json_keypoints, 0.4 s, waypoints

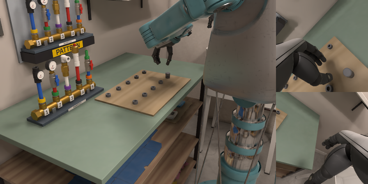R 378 -293 260, 0 0 -100, 100 0 0, 96, tips 15 -12 123, 21 106 124, 4 106 125. L 492 -5 104, -1 0 -100, -94 -35 1, 34, tips 15 -22 124, 21 -71 125, 4 -71 126. Base. Camera -410 901 529, 70 -57 -42, -64 -77 -1
{"right": {"points": [378.0, -292.3, 379.9, 320.0, -292.5, 259.9, 436.0, -292.5, 259.8], "thumb": [15.0, -12.0, 123.1], "index": [21.2, 105.6, 124.3], "middle": [4.0, 106.3, 125.3]}, "left": {"points": [494.0, -5.6, 223.9, 467.1, -14.6, 104.2, 517.6, 4.1, 103.6], "thumb": [15.1, -22.3, 124.2], "index": [20.9, -71.0, 125.5], "middle": [4.0, -71.3, 125.6]}, "base": [0.0, 0.0, 0.000]}

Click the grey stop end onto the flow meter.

{"right": {"points": [377.9, -292.3, 379.8, 319.9, -292.4, 259.8, 435.9, -292.3, 259.8]}, "left": {"points": [490.6, -38.3, 180.7, 464.2, -47.9, 60.9, 514.8, -29.3, 60.4], "thumb": [15.3, -22.3, 124.3], "index": [20.8, -71.2, 125.5], "middle": [4.0, -71.4, 125.5]}, "base": [0.1, 0.1, 0.000]}
